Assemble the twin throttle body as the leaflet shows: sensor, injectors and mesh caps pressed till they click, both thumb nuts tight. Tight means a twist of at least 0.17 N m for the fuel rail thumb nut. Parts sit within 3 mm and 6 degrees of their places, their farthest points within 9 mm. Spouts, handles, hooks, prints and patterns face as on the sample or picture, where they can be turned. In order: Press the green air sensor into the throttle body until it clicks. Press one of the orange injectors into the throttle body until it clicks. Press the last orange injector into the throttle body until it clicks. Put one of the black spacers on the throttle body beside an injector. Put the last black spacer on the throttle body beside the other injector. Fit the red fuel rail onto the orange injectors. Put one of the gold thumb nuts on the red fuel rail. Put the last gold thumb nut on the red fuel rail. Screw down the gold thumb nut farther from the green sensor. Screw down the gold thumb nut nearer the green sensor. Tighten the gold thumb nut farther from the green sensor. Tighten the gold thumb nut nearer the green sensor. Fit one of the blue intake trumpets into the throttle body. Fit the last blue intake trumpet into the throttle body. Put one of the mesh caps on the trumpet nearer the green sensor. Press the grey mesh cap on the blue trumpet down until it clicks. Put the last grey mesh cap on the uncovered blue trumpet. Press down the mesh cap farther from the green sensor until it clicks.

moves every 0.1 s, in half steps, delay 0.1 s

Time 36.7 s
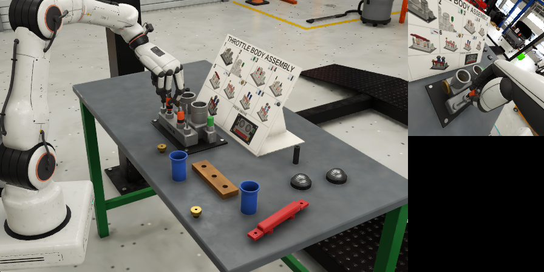C528 R471653615503600498587496451012t521549676i534582678m509582677r485561579l469560572e402562534

R498508498
R500508498
R500508498
R500508498
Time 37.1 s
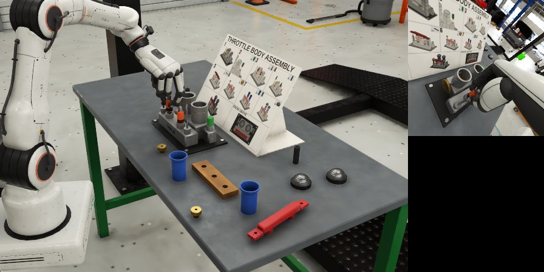C528 R471655615503600498587496451012t521549676i534582678m509582677r485561579l469560572e402563535

R498508498
R498508498
R500508498
R500512498
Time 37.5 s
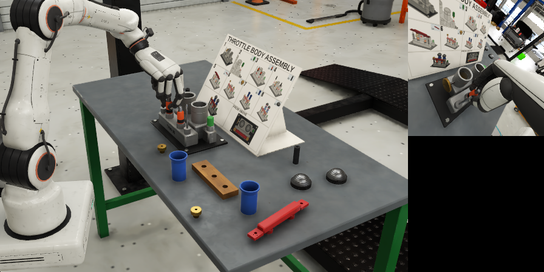C528 R471656615503600499587496451012t521549676i534582678m509582677r485561579l469560572e402563535

R500498498
hold
Ri499492497m500497499
hold
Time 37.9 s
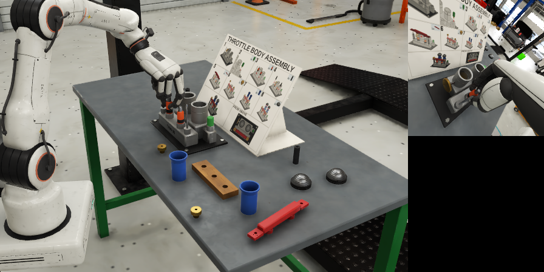C528 R471656615503600498587497451012t521549676i534582678m509582677r485561579l469560572e402563535

hold
hold
R500502498t503522493i497488496m500492497r500500501l501499501
R500506498t504535487i496481493m499486494
R500510498t505539483i495479491m499483492
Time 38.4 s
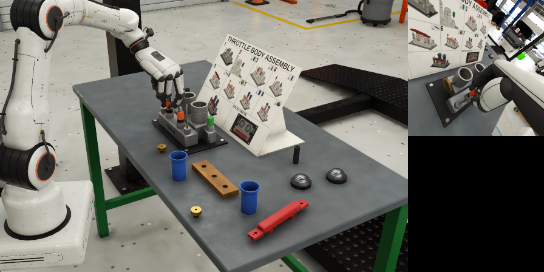C528 R471656615503600498587497451011t521549676i534581678m509582677r485560580l469559573e402563535

R500514498t505540483i495478491r500501499
R500520498t506539483l500501499
R498524498
R501526496t506539483i496480492m499482492
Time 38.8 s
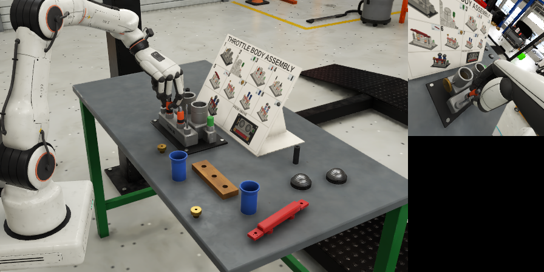C528 R471657615504600499587496451010t520550676i533581678m509582677r486561580l469559573e402563536

R502500498500500500500
R500500498
hold
hold
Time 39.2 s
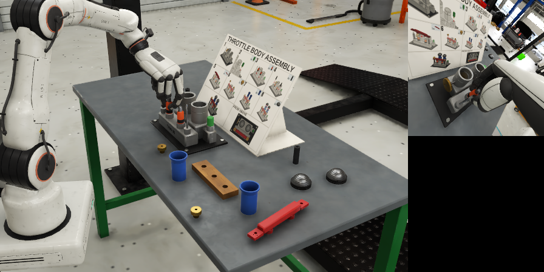C528 R471657615504600498587496451010t520550676i533581678m509582677r486561580l469560572e402563535

hold
hold
R500498498
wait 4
Rt503522492i498488496m499490495
Rt500502500i500499500m500499500
Rt500499500i500501500m500501500
Rt500499500i499502500m500502500
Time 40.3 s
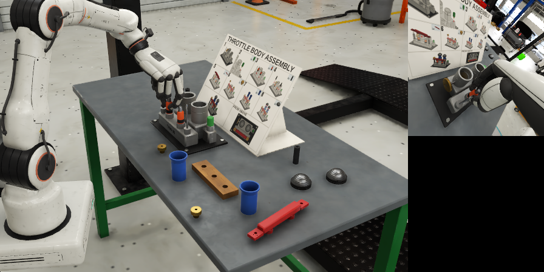C528 R471656615504600499587496451013t520548677i534582679m509583678r486561580l469560572e402563535

Rt500499500i499502500m500502500
Rt500499500i500503500m500503500
Rt501494499i500508499m500507500r500499502l500499502
Rt501493499i500508499m500508500r500500505l501497507
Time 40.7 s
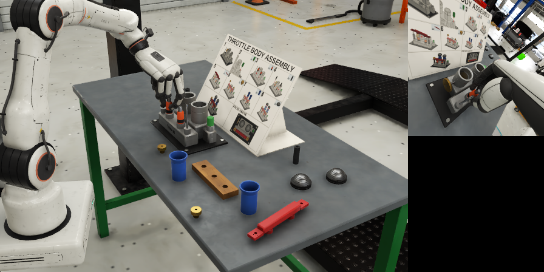C528 R471656615504600499587496451020t520545676i533586678m509587677r486561580l468560573e402563535

Rt501496500i500505500m500504500r500498505l501498505
Rr500497509l501498507
Rt500501501i501499500l500500504
Rr500501505l500500502
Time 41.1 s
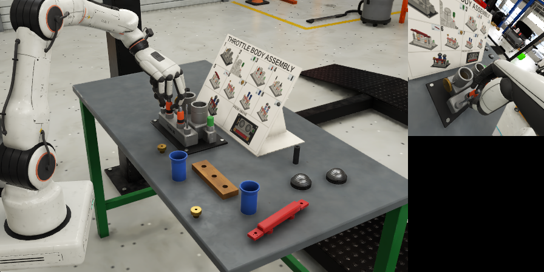C528 R471656615504600499587496451029t521541676i533591678m509591677r486558588l469557580e402563535

Ri500499500r500500503l501500502
Rr500500503l501500502
Rr500499502
R500492498t500498500i500503500m500502501r500499501l500499502
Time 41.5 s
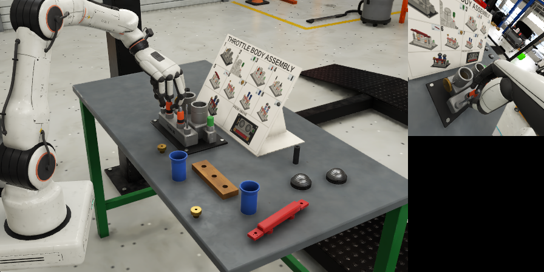C528 R471656615504600499587496451028t521542677i534590678m509591677r486558593l469557583e402563535

R501476496
R499450496i500502500m500502500
R498420498l501500501
R501404506500498502500
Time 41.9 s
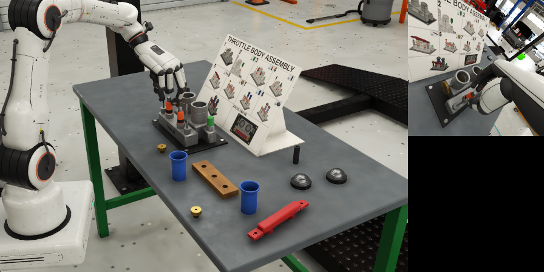C528 R471646615504600499587496451032t521540677i534593678m509593678r486557594l469556584e401562533

R506406523498490502500
R511432544498480500500
R514472567500472500500
R518502580500466500500
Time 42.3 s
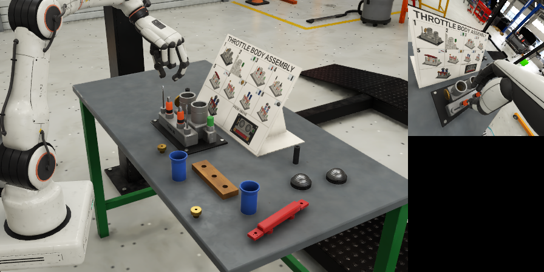C528 R473631623503600498592496461032t521540677i534593678m509593678r486557594l470556585e402562534

R522520582500464500500
R520528582502464500500
R519532584504462501500
R519534584504462501500
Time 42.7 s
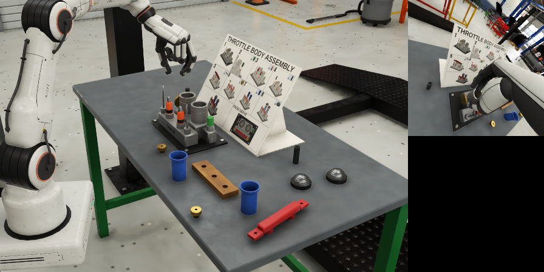C528 R477636641503600498599497486032t521540677i534593678m509593678r486557594l470556585e405567544

R521538584504464499500
R519542584504464499500
R519546584502462498500
R518550578504466499500
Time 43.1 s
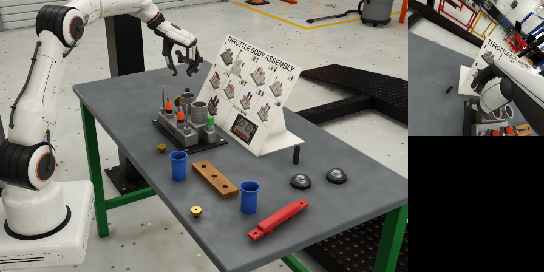C528 R481645660502600498599498514032t521540677i534593678m509593678r486557594l470556585e410573553

R517558572504470501500
R514558555504476501500
R508550530504486499500
R501532508
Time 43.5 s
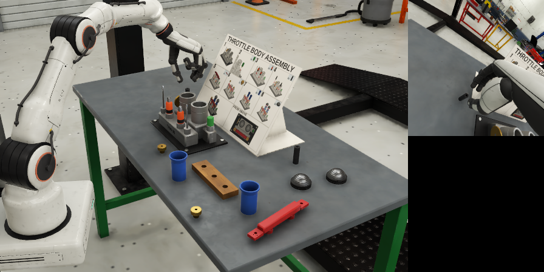C528 R485657674502600498594499534032t521540677i534593678m509593678r486557594l470556585e414582562

R498514500
hold
hold
R498508500502500500500
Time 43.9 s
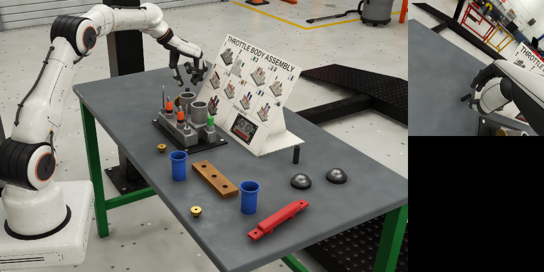C528 R485660674502600500594498535032t521540677i534593678m509593678r486557594l470556585e415582563

R496520501504500499500
R496534501
R498540500
R500532498
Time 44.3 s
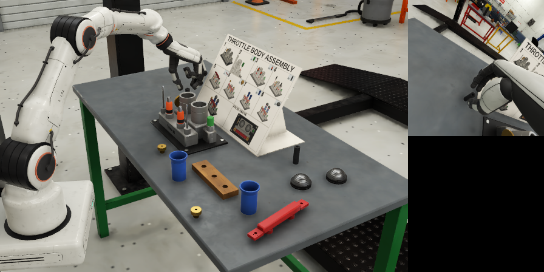C528 R484666675503600502594497535032t521540677i534593678m509593678r486557594l470556585e415582563

R498518498
R498504498
hold
hold
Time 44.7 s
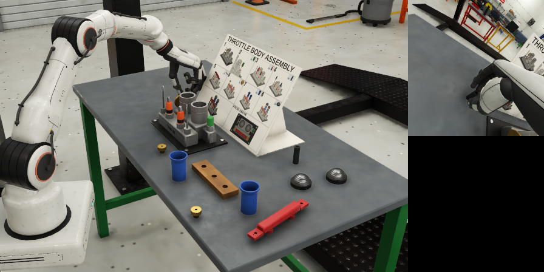C528 R484670675503600502594497535032t521540677i534593678m509593678r486557594l470556585e415583564

Rt501503500i500497500m500498500
Rt501506500i500495500m500496500
Ri500495500m500496500
Rt500505500i500495500m500496500
Rt500504500i500495500m500496500
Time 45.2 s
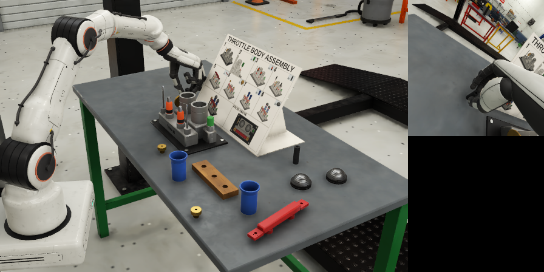C528 R484670675503600502594497535022t522545677i534588678m509589678r486557594l470556585e415583563

Rt500504500i500495500m500496500
Rt500504500i500495500m500495500
Rt499504500i500494500m500495500
Rt499504500i500494500m500495500
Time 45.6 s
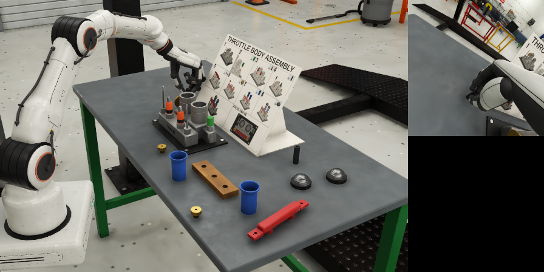C528 R484670675503600502594497535012t522550677i534582678m509584678r486557594l470556585e415583563

Rt499500500i500494500m500501500
Rt500504499i500499499m500499499l500500499
Rt501508497i499499498m500497498r500501497l500500497
Ri499500499r500500496l501500496
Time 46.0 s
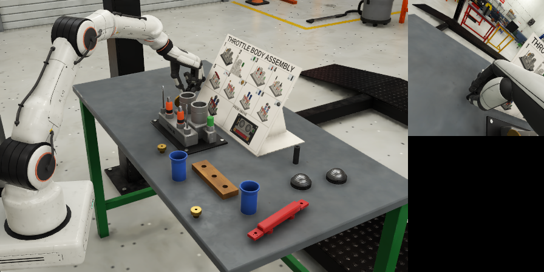C528 R484670675503600502594497535009t521550677i534578678m509583678r486557594l470556584e415583563

Rt501505499r500500496
Rt501504499r500500496l501501496
Ri500497499r500500496
Rr500501496l500501497
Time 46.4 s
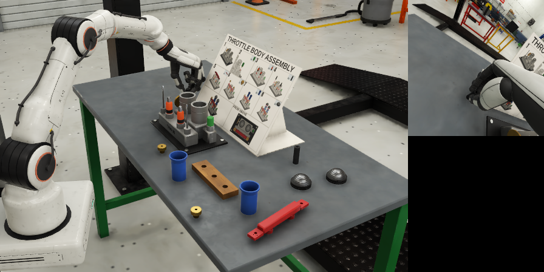C528 R484670675503600502594497535009t522551677i534579678m509583678r486557588l470556579e415583563

R498494498t500505499r500501496l500501497
R498482498t500506498l500501497
R498464498r499501497
R499438496r499502498
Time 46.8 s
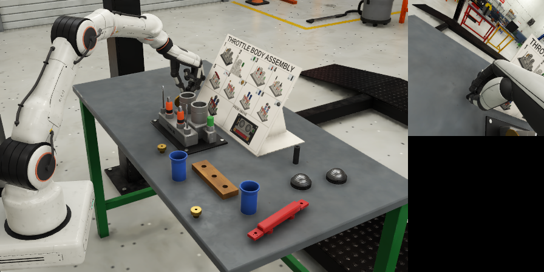C528 R484667675503600502594497535008t522552677i534579678m509583678r486558584l470558576e415583563

R496416489500498500500
R488406472500496500500
R483410455500494500500i499498499r500501499l500501499
R477420440500490500500
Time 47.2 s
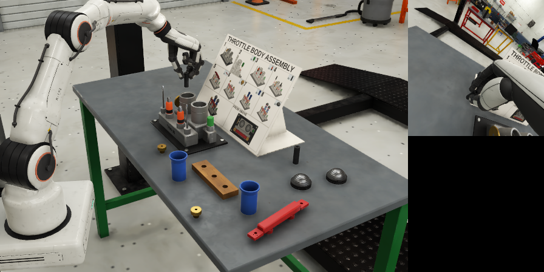C528 R483650671503600502593496537008t522552676i534579678m509583678r486559582l469558575e413578558

R471430429498488500500t501507498m500496498r500501498l500501498
R468440422498488500500i499497499
R466444418498488500500r499501498
R467450416498488502500
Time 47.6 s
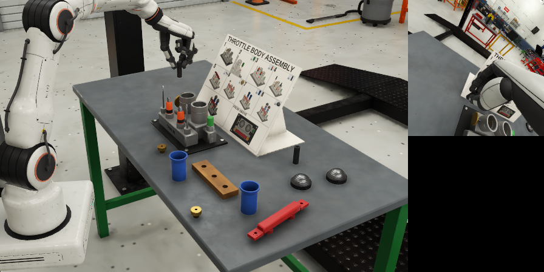C528 R476634653504600503589495546008t522552676i534579678m509583677r486560580l469559573e405564537

R465454414498488502500
R465458412498488502500
R465464412498486502500
R468486420498488500500
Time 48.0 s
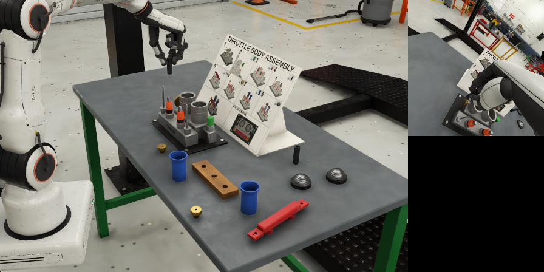C528 R469626637504600503585495553008t522552676i534579678m509583677r485561580l469559573e398558522

R474510433498490500500
R484526459
R496530485
R500520498
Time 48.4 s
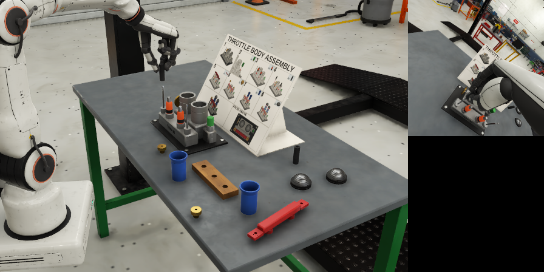C528 R465628625504600503581494558008t522552676i534579678m509583677r485561580l469559573e392557507

R500506500498500502500
hold
hold
R501500496
R501504496
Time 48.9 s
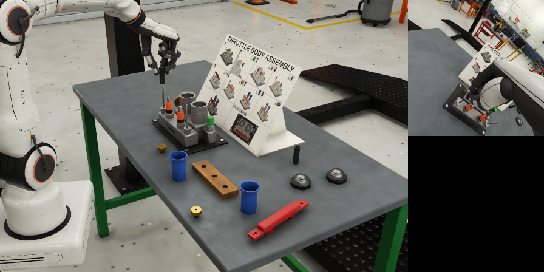C528 R465630626504600502581496558008t522552676i534579678m509583677r485561580l469559573e392557508

R500506498
R498508498
R498508498
R500508498
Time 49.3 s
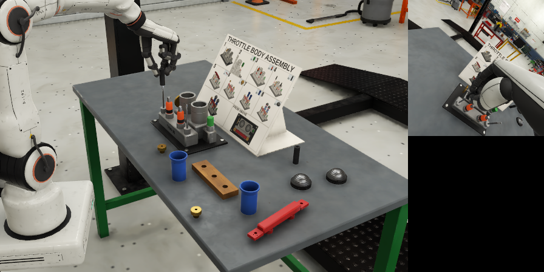C528 R465631625503600502581496558008t522552676i534579678m509583677r485561580l469559573e392557508

R500508498
R500508498
R500508498
hold
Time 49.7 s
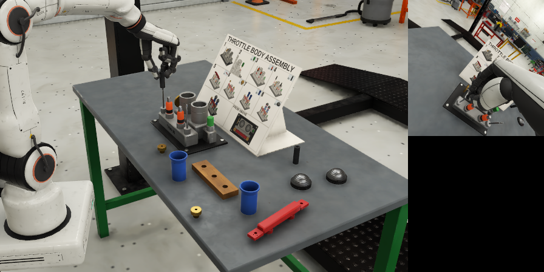C528 R465634625504600502581496558008t522552676i534579678m509583677r485561580l469559573e392557509

hold
R498498498
hold
R500502498
R500516498
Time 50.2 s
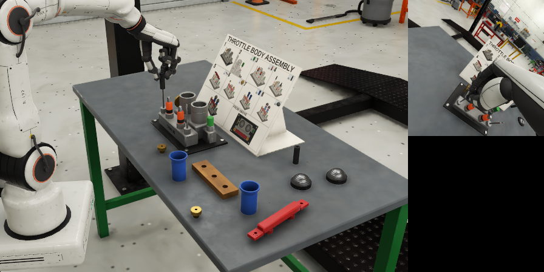C528 R465634625504600502581496558008t522552676i534579678m509583677r485561580l469559573e392557509

R500532498
R500544498
R500552498
R500552498
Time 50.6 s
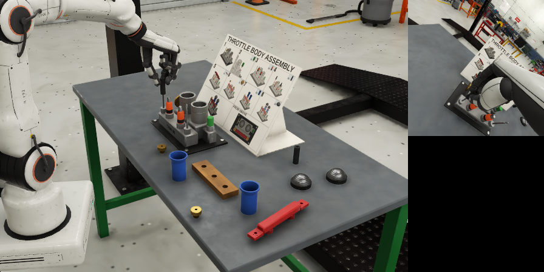C528 R465642625503600502581496558008t522552676i534579678m509583677r485561580l469559573e393557510

R498548498
R498532498
R500518500
R500508498
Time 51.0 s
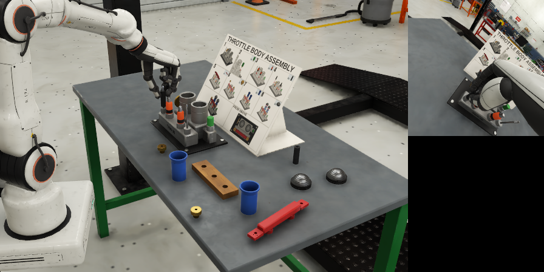C528 R465651625503600502581496558008t522552676i534579678m509583677r485561580l469559573e394557512

hold
hold
Rt500503499i500499500m500498499
Rt499500500i500499500m500499500
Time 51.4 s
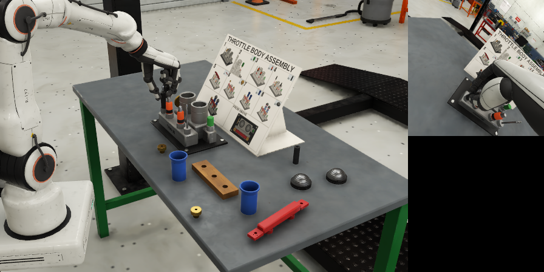C528 R465652625504600502581496558008t522552676i534579678m509583677r485561580l469559573e394557512

Rt500499500i500501500m500501500
Rt500498500i500502500m500502500
Rt500498500i500503500m500503500
Rt500497500i500503500m500503500
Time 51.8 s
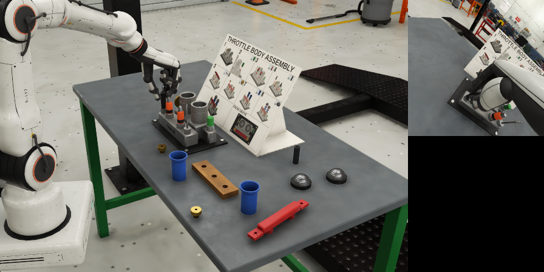C528 R465652625504600502581496558011t522550676i534580678m509584678r485561580l469559573e394557512

Rt500495500i500508500m500505500r500499502l501498503
Rt500495500m500503500r501497509l500499505
Rr500499507l501497507
Ri500502500r500499504l500499505
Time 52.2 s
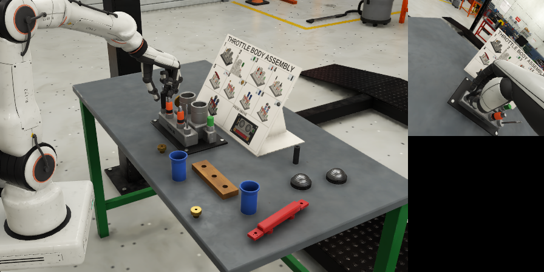C528 R465653625504600502581496558022t521545676i534587678m509589678r486559583l469558576e394557512

Rr500500503
Rl501500502
Rr500500503l501500502
Rr500500503l501500502
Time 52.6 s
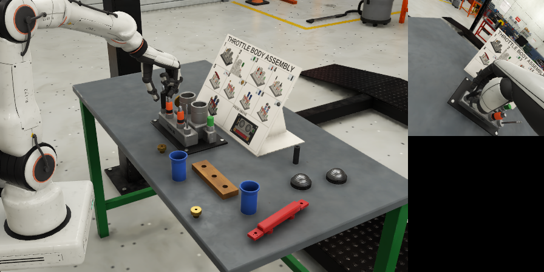C528 R465652625504600502581496558024t521544676i534589678m509589678r486558589l469557581e394557512

Rr500500503l500500502
R500488498t500496500i500504500m500504500
R498470498r500499502l501499501
R503448492l501499501
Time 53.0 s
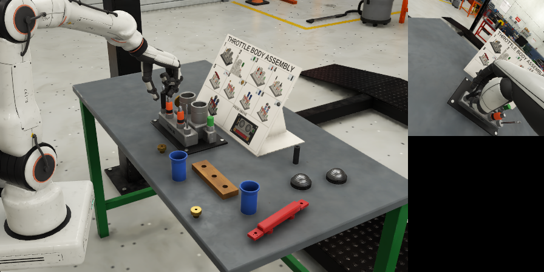C528 R465651625504600502581496558028t521542676i534591678m509591678r486558593l469556583e394557512

R513428480
R534428461500502500500
R556450438500506500500
R570476426500506500500
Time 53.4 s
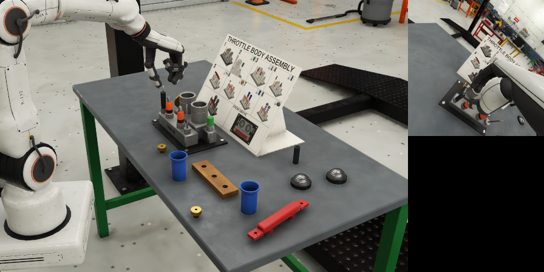C528 R470637619504600502582495557032t521540676i534593678m509593678r486557594l470555584e392557507

R577486423498506500500
R581490424498508500500
R582494428500508500500
R584496428500508500500
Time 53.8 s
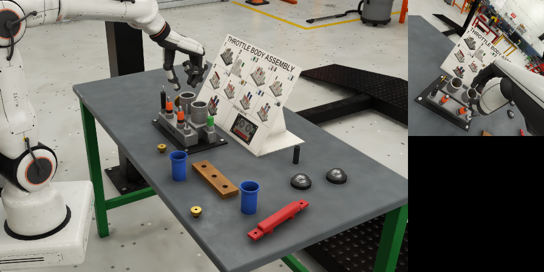C528 R487634603503600502585496553032t521540676i534593678m509593678r486557594l470555584e390557504

R586498430498508500500
R589498435498506498500
R591500437498506498500
R590502439498508498500
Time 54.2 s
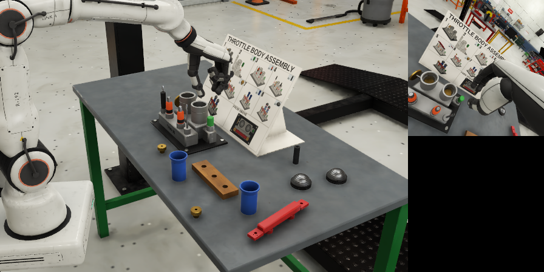C528 R507634589503600502587497549032t521540676i534593678m509593678r486557594l470555584e394557507

R592502445500508498500
R595502448500508498500
R599504449498508498500
R596508454498508498500
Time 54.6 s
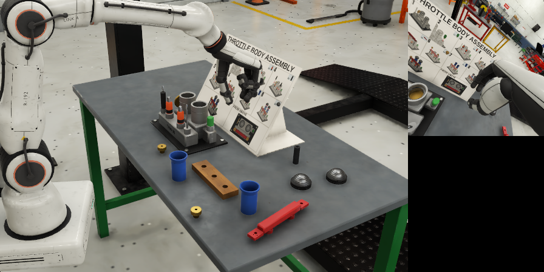C528 R531635576502600501590497543032t521540676i534593678m509593678r486557594l470555584e408559513

R598510459500506498500
R597514461500506498500
R599518463500508498500
R598530469501508496500
